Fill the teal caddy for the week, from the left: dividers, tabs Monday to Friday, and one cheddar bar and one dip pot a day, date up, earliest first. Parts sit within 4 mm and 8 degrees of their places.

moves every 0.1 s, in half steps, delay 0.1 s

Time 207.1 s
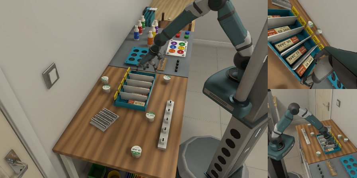C540 R523692523526596506405525517067t516503625i521542564m504627621e598576493

R441428490499500507500
R422454485499498507500
R427478486499498507500
R450492490
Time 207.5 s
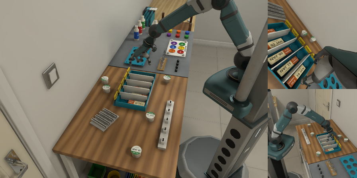C540 R509682521522597506403520516067t516503625i521542564m504627621e596576491

R477498494500500504500
hold
R499500498
hold
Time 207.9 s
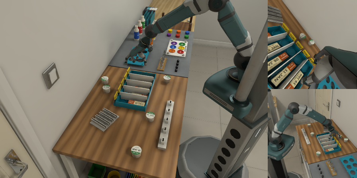C540 R506681520520598506403519516067t516503625i521542564m504627620e595577491

Ri500499500
Rt499498500i500494512m500492503
Rt499494500i500500540m499465504
Rt499489499i499531558m500431485
Rt499488498i497562546m502430460
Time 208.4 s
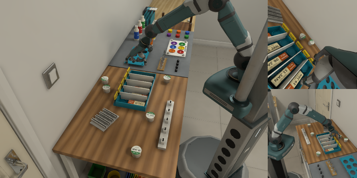C540 R506681520520598506403519516055t516499625i521536593m504602625e595577491

Rt500491498i496561518m503458452
Ri496536499m502486468
Ri497513496
hold
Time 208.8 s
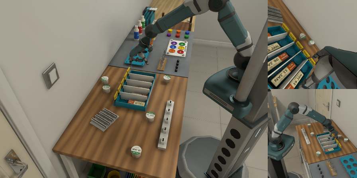C540 R506681520520598506403519516070t515488623i516603625m506544576e595577491

hold
Ri500501500
hold
Rt500506502i500494502
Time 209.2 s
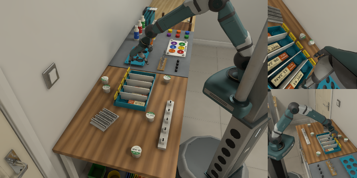C540 R506681520520598506403519516072t515488623i515606624m506544575e595577491

R491504500498502501500t500517502i500488502
R478508500499504503500t500516501i500489501
R453518500497506506500i500489500
R428528501496510509500t500508499i500490499
